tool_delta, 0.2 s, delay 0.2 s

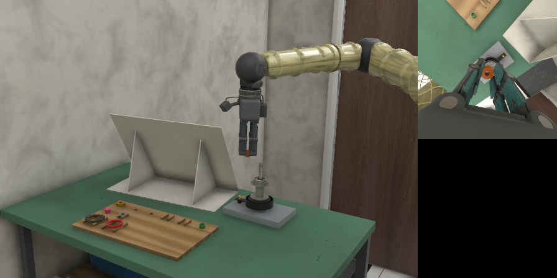R 114 390 1321, -1 100 0, 4 0 100, 22. Base. Camera 614, 0 27 96, 100 0 0

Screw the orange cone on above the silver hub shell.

R448528511500499498494 B500500500
